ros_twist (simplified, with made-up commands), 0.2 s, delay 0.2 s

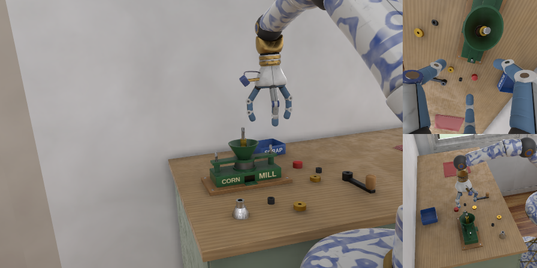R 617 5 191, 0 0 -100, 97 -24 0, 98, tips 0 -57 147, 50 28 147, -50 28 147. Base. Camera -213 364 369, 96 -17 -23, -19 -98 -8

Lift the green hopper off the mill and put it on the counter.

twist: {linear: {x: 0.007, y: 0.136, z: -0.014}, angular: {x: -0.02, y: -0.01, z: -0.46}}
gripper: {position: 0.099}
thumb: {thumb_x: 0.000, thumb_y: 0.000, thumb_z: 0.000}
index: {index_x: 0.000, index_y: 0.000, index_z: 0.000}
middle: {middle_x: 0.000, middle_y: 0.000, middle_z: 0.000}
cmd_vel: {linear: {x: 0.000, y: 0.000}, angular: {z: 0.00}}
